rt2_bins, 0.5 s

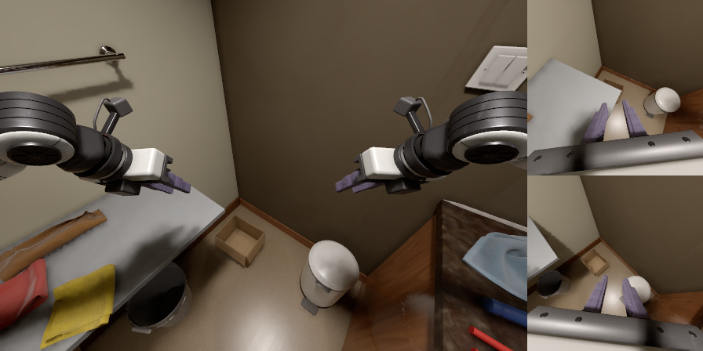R 459 -211 990, 49 15 -86, 8 -99 -12, 34. L 455 214 990, 50 -13 -86, -6 -99 12, 35. Base. Head 0 42. Camera 153 0 1303, 74 0 -67, 0 -100 0

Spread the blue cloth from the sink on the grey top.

0 129 128 128 128 128 128 187 128 129 128 128 128 128 186 124 128 119 128 128
